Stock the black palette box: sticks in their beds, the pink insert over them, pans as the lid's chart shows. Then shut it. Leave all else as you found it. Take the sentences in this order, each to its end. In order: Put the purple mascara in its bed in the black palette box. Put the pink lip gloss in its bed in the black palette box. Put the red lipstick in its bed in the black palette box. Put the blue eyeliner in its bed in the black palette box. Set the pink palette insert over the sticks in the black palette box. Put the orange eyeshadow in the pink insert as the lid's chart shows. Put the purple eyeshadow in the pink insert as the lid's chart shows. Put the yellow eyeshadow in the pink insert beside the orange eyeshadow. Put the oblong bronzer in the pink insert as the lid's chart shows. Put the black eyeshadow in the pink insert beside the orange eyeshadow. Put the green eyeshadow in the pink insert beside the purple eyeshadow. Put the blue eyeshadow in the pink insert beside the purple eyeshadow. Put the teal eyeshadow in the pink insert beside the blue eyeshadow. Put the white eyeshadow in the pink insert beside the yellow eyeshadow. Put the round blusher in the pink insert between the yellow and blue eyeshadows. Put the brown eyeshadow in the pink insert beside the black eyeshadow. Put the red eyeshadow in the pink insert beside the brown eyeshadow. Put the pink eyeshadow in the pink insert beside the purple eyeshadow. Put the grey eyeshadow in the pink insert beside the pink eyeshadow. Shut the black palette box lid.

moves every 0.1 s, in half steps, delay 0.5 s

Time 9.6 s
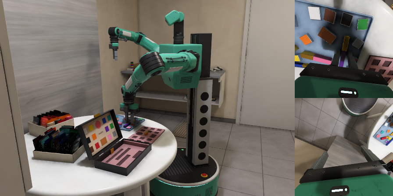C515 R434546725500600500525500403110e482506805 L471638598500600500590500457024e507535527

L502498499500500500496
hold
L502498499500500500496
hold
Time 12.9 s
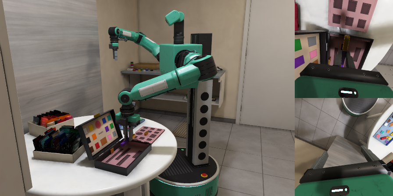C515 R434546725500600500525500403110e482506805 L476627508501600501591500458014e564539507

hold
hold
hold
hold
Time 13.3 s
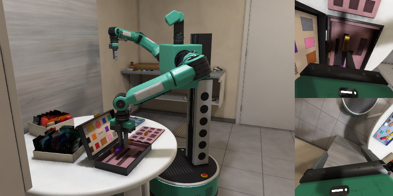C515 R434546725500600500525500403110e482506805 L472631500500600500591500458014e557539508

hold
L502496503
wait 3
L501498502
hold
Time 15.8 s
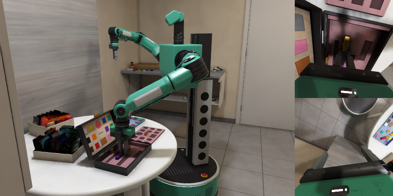C515 R434546725500600500525500403110e482506805 L472638500500600500592500460014e554541508

hold
hold
L503490501
L503478501
L502456503
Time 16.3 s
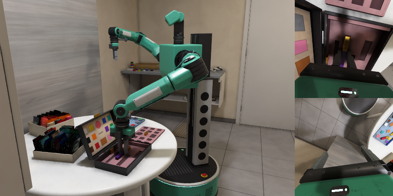C515 R434546725500600500525500403110e482506805 L472638501500600500592500460019e554541508

L506436508500498500509
L519426531500490500500
L529428553500480500500
L534444574500472500500
L534462586500466500500
L529476589500464500500e520492501
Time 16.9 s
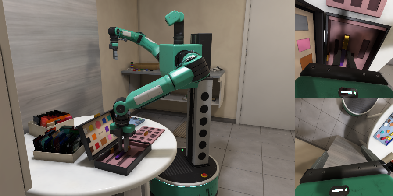C515 R434546725500600500525500403110e482506805 L472634501500600500592500460019e556540508

L524486592500462500500
L518492597502462499500
L513498597502464499500
L503502597501464502500
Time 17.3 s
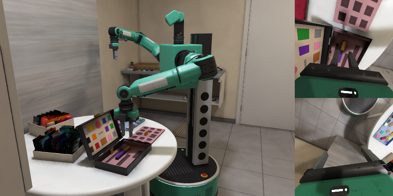C515 R434546725500600500525500403110e482506805 L477620511500600500596500473028e566538507

L499506598501462502500
L490508596502462499500e435488503
L482508594502462499500e416482509
L475510595501462502500e408482514
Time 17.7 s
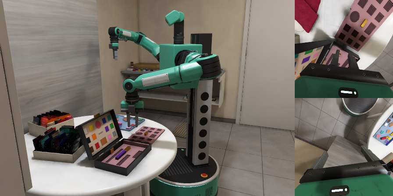C515 R434546725500600500525500403110e482506805 L482616531500600500600500500028e568537507

L470512591501462502500
L463512588500462500500
L457510585501462502500
L452512582501464502500e399502540
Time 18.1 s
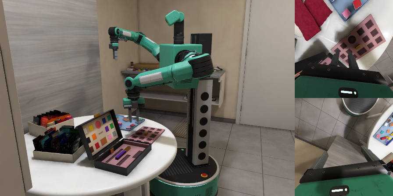C515 R434546725500600500525500403110e482506805 L481617552500600500596500528028e558536508

L446512578503464501500e401500546
L440512572501464502500
L436512570501466502500
L441510562500476500500
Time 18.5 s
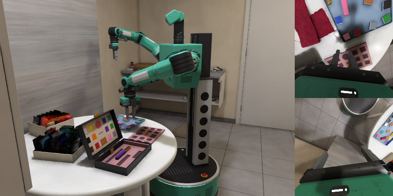C515 R434546725500600500525500403110e482505805 L474620571501600499584500554028e538533512

L449506547500486500500
L464504529
L478502517501498502500
L490500510
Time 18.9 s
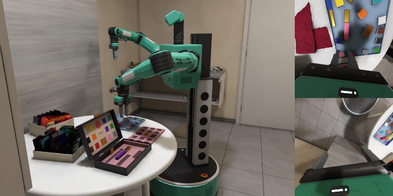C515 R434546725500600500525500403110e482506805 L462623588500600500567500575028e516534521

L495500503
L498500501
hold
hold
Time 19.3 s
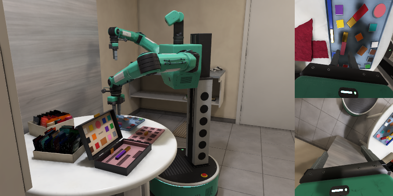C515 R434547725500600500525500403110e482506805 L451625599501600500557500583028e503536530

hold
hold
hold
hold
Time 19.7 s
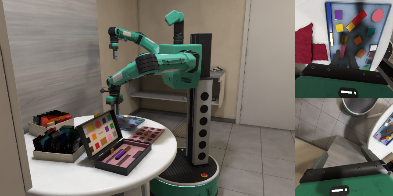C515 R434546725500600500525500403110e482506805 L449626600500600500556500583028e501537532

L503498498
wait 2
L502500499
hold
L502502499
L501518497500498500500e495506503
L498534497e492512506
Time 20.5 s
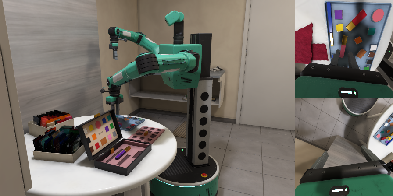C515 R434546725500600500525500403110e482506805 L449626600500600500556500583028e501536532

L499540498
L501538497
L502530499
L502522499
L502514499
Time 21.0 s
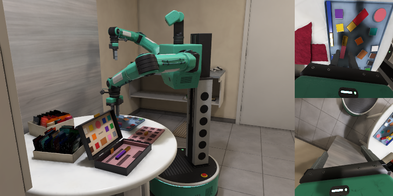C515 R434546725500600500525500403110e482506805 L449629600500600500556500583028e501537532

hold
L503500501
L503500501500500500496
hold
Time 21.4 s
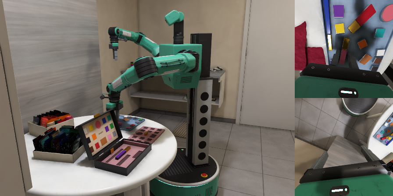C515 R434547725500600500525500403110e482506805 L449636600501600500556500583028e500541533

L502498499500500500496
hold
L500498500501500502496
hold
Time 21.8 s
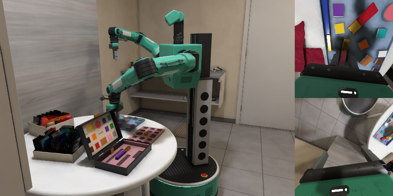C515 R434546725500600500525500403110e482506805 L449638600500600500556500583028e499542533

L502498499500500500496
hold
L503498501500500500496
L503498501500500500505
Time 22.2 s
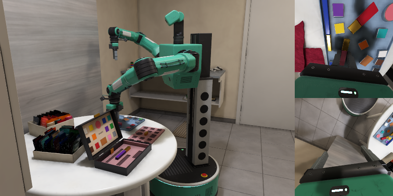C515 R434546725500600500525500403110e482506805 L449638600500600500556500583018e499542533

hold
hold
L502490499
L503480498
L505472494
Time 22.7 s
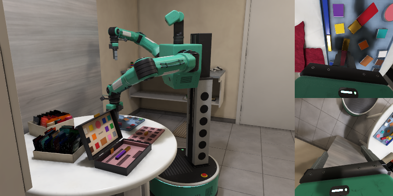C515 R434547725500600500525500403110e482506805 L448638600500600500556500583017e499542533

L513468484
L532468461500506500500
L549470440500512500500
L556470423500522500500e578478447
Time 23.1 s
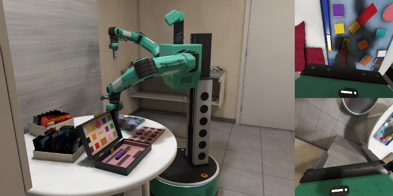C515 R434547725500600500525500403110e482506805 L449637600500600500556500583017e499542533

L558470415500532500500e588478447
L556470411500536500500e596482449
L551474412499538498500
L546478408499540498500
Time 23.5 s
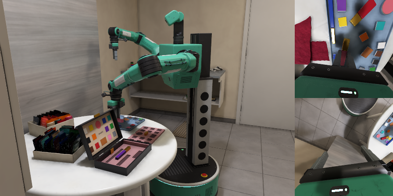C515 R434547725500600500525499403110e482506805 L453630594500600500558500581017e505539529

L543482407499540498500
L538484406500538500500
L533486403500538500500
L529490400497540499500
